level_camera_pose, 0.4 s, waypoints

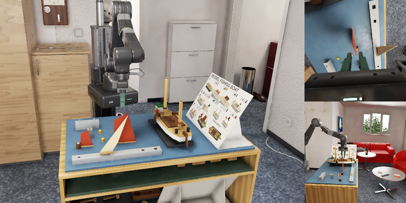R -126 488 1259, 0 100 1, 13 0 -99, 19. Base. Camera 713, 1 35 94, 100 -3 0
R468622565500600501513500401019 B500500500

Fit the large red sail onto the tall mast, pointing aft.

R463630564500600500525500403019 B500499500
